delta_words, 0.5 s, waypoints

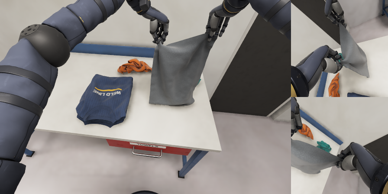R 255 247 539, 0 100 5, 12 -5 99, 0, tips 12 37 125, 21 51 126, 4 51 126, -13 47 122, -28 49 109. L 56 274 564, 5 100 2, -94 5 -34, 0, tips 16 -43 123, 22 -59 127, 4 -56 125, -12 -50 122, -27 -53 110. Base. Head 6 49. Camera 1473, 0 75 66, 100 0 0

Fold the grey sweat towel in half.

R left 4 down 31 near 31 tipaway 0t505529488i498483492m501493496r500501500l500500500 L left 4 down 30 near 31 tipaway 0t501485494i497515494m501506497r500500500l500500500 B500500500 E500500
